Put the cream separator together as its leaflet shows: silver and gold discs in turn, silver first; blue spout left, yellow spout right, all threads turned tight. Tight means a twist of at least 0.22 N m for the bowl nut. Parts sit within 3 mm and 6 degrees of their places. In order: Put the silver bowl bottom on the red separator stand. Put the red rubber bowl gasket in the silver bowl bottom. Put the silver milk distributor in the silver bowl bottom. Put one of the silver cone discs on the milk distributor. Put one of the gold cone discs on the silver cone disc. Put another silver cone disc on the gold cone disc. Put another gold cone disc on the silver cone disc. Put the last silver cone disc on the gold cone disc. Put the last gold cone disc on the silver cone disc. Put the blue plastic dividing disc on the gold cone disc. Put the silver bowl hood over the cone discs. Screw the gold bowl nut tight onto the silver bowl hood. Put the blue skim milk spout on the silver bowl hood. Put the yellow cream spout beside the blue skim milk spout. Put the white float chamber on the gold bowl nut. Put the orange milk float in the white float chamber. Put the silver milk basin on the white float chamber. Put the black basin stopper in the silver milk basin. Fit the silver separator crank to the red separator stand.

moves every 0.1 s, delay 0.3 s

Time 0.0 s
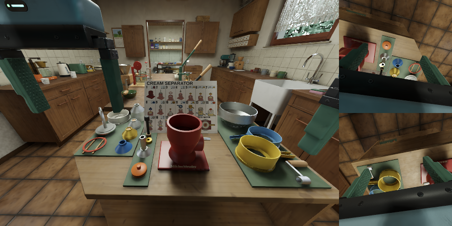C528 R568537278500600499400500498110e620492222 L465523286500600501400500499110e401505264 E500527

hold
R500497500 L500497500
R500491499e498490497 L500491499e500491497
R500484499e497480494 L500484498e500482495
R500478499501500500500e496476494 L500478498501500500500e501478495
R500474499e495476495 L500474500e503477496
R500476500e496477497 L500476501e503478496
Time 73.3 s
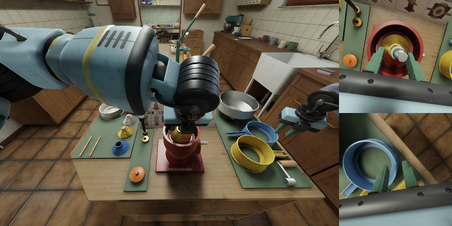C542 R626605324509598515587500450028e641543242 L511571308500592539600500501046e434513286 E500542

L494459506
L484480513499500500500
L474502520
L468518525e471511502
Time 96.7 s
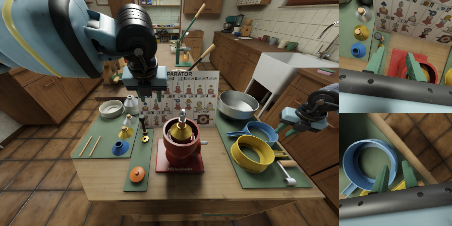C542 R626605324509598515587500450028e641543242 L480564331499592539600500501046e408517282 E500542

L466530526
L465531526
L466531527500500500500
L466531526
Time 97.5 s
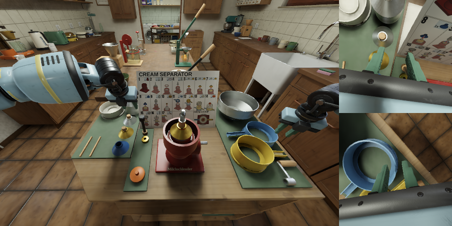C542 R626605324509598515587500450028e641543242 L450592355500592539600500501046e394535281 E500542

L497517502
L499512500
L499508500
hold
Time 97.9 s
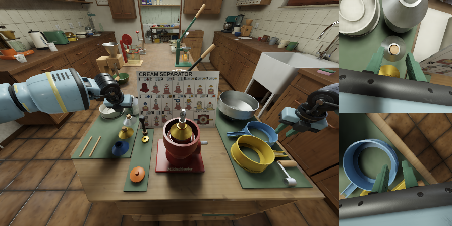C542 R626605324509598515587500450028e641543242 L443605360500592539600500501046e394541281 E500542

hold
hold
L501506500
L501513501
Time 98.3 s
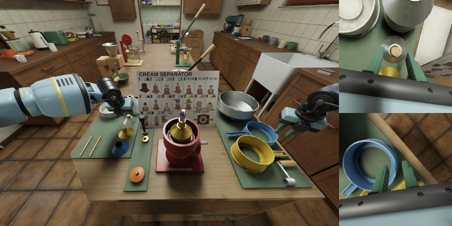C542 R626605324509598515587500450028e641543242 L443608360500592539600500501046e394542281 E500542

L500515500
L500512500
L500509500
L500507500
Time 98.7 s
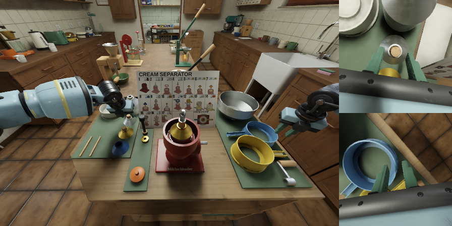C542 R626605324509598515587500450028e641543242 L443612360500592539600500501046e395544282 E500542

hold
L500501500
L500500500500499500494
hold
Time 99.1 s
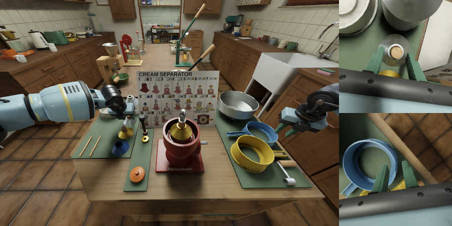C542 R626605324509598515587500450028e641543242 L443615360500592539600500501046e395546282 E500542

L500500500500500500494
L500500500500500500494
L500500500500500500494
L500500500500500500494
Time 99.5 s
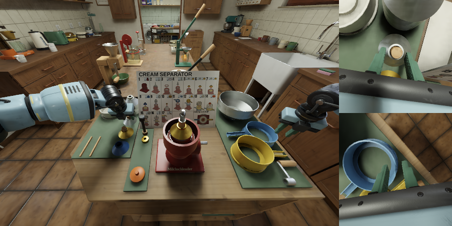C542 R626605324509598515587500450028e641543242 L443615360499592539600500502037e395546282 E500542

hold
hold
L500500500500500500494
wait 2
L500493500
L500484500
L500472500
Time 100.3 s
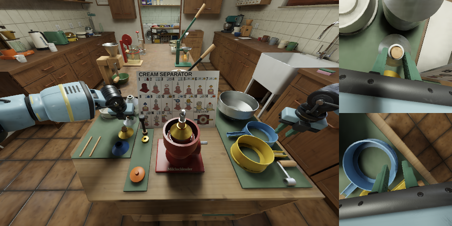C542 R626605324509598515587500450028e641543242 L443615360499592539600500502032e395546282 E500542

L501463500e499480498
L502454499
L505451497
L509451494
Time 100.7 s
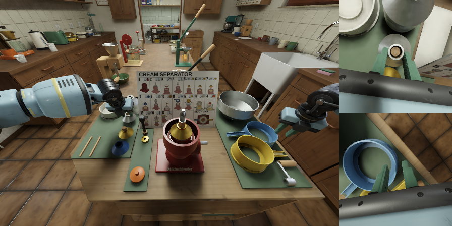C542 R626605324509598515587500450028e641543242 L443604360500592539600500502032e394540281 E500542

L514452490
L520455485
L524459482e509474498
L528464479e511476499
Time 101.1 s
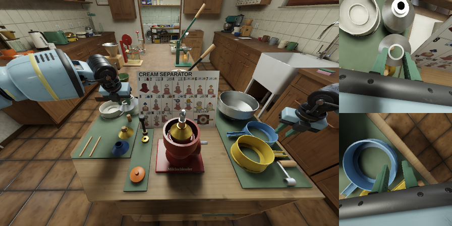C542 R626605324509598515587500450028e641543242 L447582357500592539600500502032e394530280 E500542

L531468476
L534471474
L535473474
L535474473500501501500
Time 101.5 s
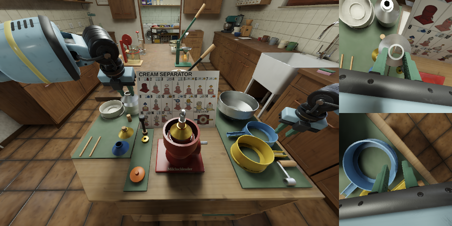C542 R626605324509598515587500450028e641543242 L459566348500592539600500502032e399521279 E500542

L535474473
L536474473500500500500
L536473474e525478498
L535474473
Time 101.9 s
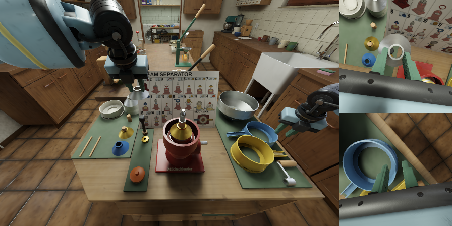C542 R626605324509598515587500450028e641543242 L474554336499592539600501501032e407513280 E500542

L535474473
L536475473
L536478473
L537488472
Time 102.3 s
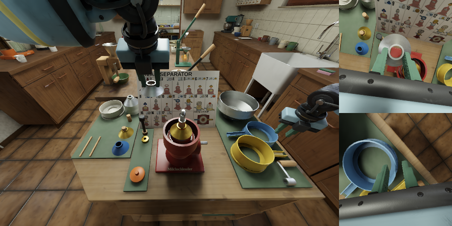C542 R626605324509598515587500450028e641543242 L490542324499592539600500501032e418503279 E500542

L536502473
L527521480
L516535487
L507536494500500500500e505509506
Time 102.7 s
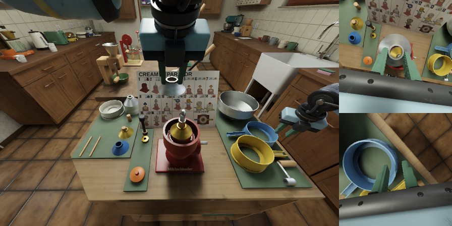C542 R626605324509598515587500450028e641543242 L506537312499592539600500501032e431498278 E500542

L503530498
L501526499
L500525499
L500523500
